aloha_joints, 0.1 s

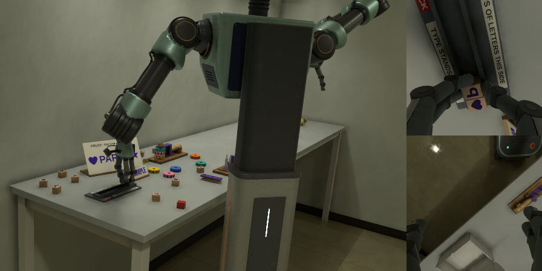R joints -16 126 103 122 -66 -78, 447 -462 1158, 0 0 -100, 0 100 0, 126, tips 0 -75 146, 12 74 147, -12 74 147. L joints -22 33 112 33 -88 -146, 302 355 797, -3 -4 -100, 93 37 -4, 15, tips 0 17 145, 12 -9 144, -12 -21 148. Torso joints 784. Base. Camera -1263 603 1346, 92 -32 -22, -31 -95 8
[-0.381, 0.583, 1.957, 0.579, -1.541, -2.553, 0.12, 0.000, 0.017, 0.145, 0.012, -0.009, 0.144, -0.012, -0.021, 0.148, -0.283, 2.199, 1.805, 2.127, -1.156, -1.364, 1.00, 0.000, -0.075, 0.146, 0.012, 0.074, 0.147, -0.012, 0.074, 0.147, 0.784, 0.000, 0.000, 0.000]

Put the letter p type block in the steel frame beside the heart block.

[-0.379, 0.580, 1.957, 0.577, -1.540, -2.553, 0.14, 0.000, 0.020, 0.145, 0.012, -0.011, 0.144, -0.012, -0.023, 0.148, -0.284, 2.199, 1.804, 2.128, -1.156, -1.365, 1.00, 0.000, -0.075, 0.146, 0.012, 0.074, 0.147, -0.012, 0.074, 0.147, 0.784, 0.000, 0.000, 0.000]
